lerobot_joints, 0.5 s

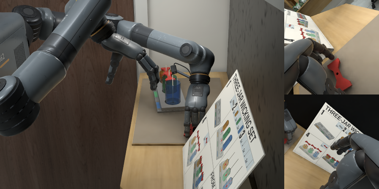R joints 77 63 -43 117 -109 97 -115, 479 -74 284, 0 0 -100, 100 0 0, 96, tips 17 -13 122, 29 106 123, 6 107 125, -18 107 121. L joints 65 47 -62 73 112 -68 -65, 631 128 34, 0 0 -100, 6 100 0, 49, tips 17 -2 124, 28 -92 125, 6 -44 74, -13 -41 66. Torso joints 631. Base. Camera 663 -1103 753, -14 89 -44, 99 13 -4
{"right_j1.pos": 77.3, "right_j2.pos": 63.5, "right_j3.pos": -43.1, "right_j4.pos": 117.4, "right_j5.pos": -109.3, "right_j6.pos": 97.4, "right_j7.pos": -115.2, "right_grip.pos": 100, "right_thumb_x.pos": 16.8, "right_thumb_y.pos": -12.7, "right_thumb_z.pos": 121.9, "right_index_x.pos": 29.1, "right_index_y.pos": 106.0, "right_index_z.pos": 123.5, "right_middle_x.pos": 5.6, "right_middle_y.pos": 107.0, "right_middle_z.pos": 124.6, "right_ring_x.pos": -18.0, "right_ring_y.pos": 106.8, "right_ring_z.pos": 121.1, "left_j1.pos": 64.9, "left_j2.pos": 47.4, "left_j3.pos": -61.9, "left_j4.pos": 72.9, "left_j5.pos": 111.9, "left_j6.pos": -68.0, "left_j7.pos": -64.7, "left_grip.pos": 51, "left_thumb_x.pos": 16.8, "left_thumb_y.pos": -2.1, "left_thumb_z.pos": 123.6, "left_index_x.pos": 27.7, "left_index_y.pos": -91.8, "left_index_z.pos": 125.4, "left_middle_x.pos": 5.6, "left_middle_y.pos": -43.5, "left_middle_z.pos": 74.4, "left_ring_x.pos": -13.1, "left_ring_y.pos": -40.6, "left_ring_z.pos": 66.3, "t1.pos": 631.0, "forward.pos": 0.0, "left.pos": 0.0, "turn_left.pos": 0.0}

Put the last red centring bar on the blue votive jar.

{"right_j1.pos": 77.3, "right_j2.pos": 63.5, "right_j3.pos": -43.1, "right_j4.pos": 117.4, "right_j5.pos": -109.3, "right_j6.pos": 97.4, "right_j7.pos": -115.2, "right_grip.pos": 100, "right_thumb_x.pos": 16.8, "right_thumb_y.pos": -12.7, "right_thumb_z.pos": 121.9, "right_index_x.pos": 29.1, "right_index_y.pos": 105.9, "right_index_z.pos": 123.5, "right_middle_x.pos": 5.6, "right_middle_y.pos": 107.0, "right_middle_z.pos": 124.6, "right_ring_x.pos": -18.0, "right_ring_y.pos": 106.8, "right_ring_z.pos": 121.1, "left_j1.pos": 64.3, "left_j2.pos": 46.8, "left_j3.pos": -62.0, "left_j4.pos": 72.0, "left_j5.pos": 111.6, "left_j6.pos": -67.6, "left_j7.pos": -65.5, "left_grip.pos": 32, "left_thumb_x.pos": 16.8, "left_thumb_y.pos": -11.0, "left_thumb_z.pos": 123.5, "left_index_x.pos": 26.6, "left_index_y.pos": -84.7, "left_index_z.pos": 125.3, "left_middle_x.pos": 5.6, "left_middle_y.pos": -43.5, "left_middle_z.pos": 71.4, "left_ring_x.pos": -13.1, "left_ring_y.pos": -40.6, "left_ring_z.pos": 63.3, "t1.pos": 631.0, "forward.pos": 0.0, "left.pos": 0.1, "turn_left.pos": 0.0}
